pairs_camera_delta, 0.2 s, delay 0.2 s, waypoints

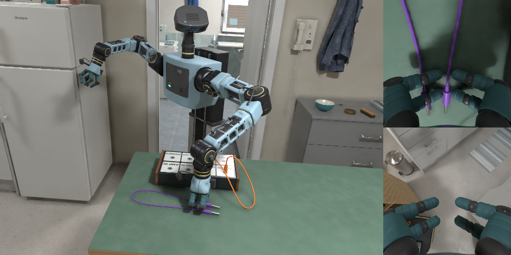R -571 -219 1549, -42 91 -2, -72 -31 62, 24, tips 19 -20 109, 19 20 109, -19 20 109, -19 -20 109. L 29 283 1033, -4 91 41, 26 -38 89, 13, tips 19 14 109, 19 -15 109, -19 -15 108, -19 15 109. Base. Camera 1534, 5 -91 -41

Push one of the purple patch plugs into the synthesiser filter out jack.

R: position x=+0 y=+0 z=-1 grip=+1 thumb thumb_x=+0 thumb_y=+0 thumb_z=+0 index index_x=+0 index_y=+0 index_z=+0 middle middle_x=+0 middle_y=+0 middle_z=+0 ring ring_x=+0 ring_y=+0 ring_z=+0 | L: position x=+1 y=+2 z=+0 rotation rx=+0.3 ry=+0.0 rz=+0.1 grip=-13 thumb thumb_x=+0 thumb_y=-8 thumb_z=+0 index index_x=+0 index_y=+8 index_z=+0 middle middle_x=+0 middle_y=+0 middle_z=+1 ring ring_x=+0 ring_y=-1 ring_z=+0 | base forward=+0 left=+0 turn_left=+0.0
